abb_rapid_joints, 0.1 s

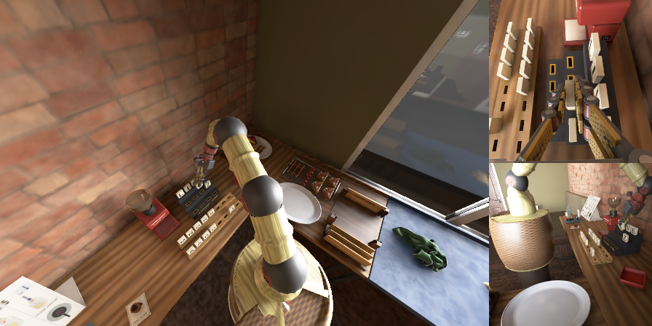R joints 11 45 20 73 37 65 41, 665 31 197, -15 59 -79, 97 25 0, 13. Torso joints 417. Base. Camera 44 143 1045, 52 -39 -76, -60 -80 0
MoveAbsJ [11.2,44.9,20.1,73.5,37.3,65.0,41.2], vmax, fine, tool0;
g_MoveTo 12.9;
Set_torso [417.0];
Set_base [0.0,0.0,0.0];

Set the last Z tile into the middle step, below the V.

MoveAbsJ [11.4,46.8,20.3,72.2,37.5,65.0,40.2], vmax, fine, tool0;
g_MoveTo 0.0;
Set_base [0.2,-0.1,0.0];
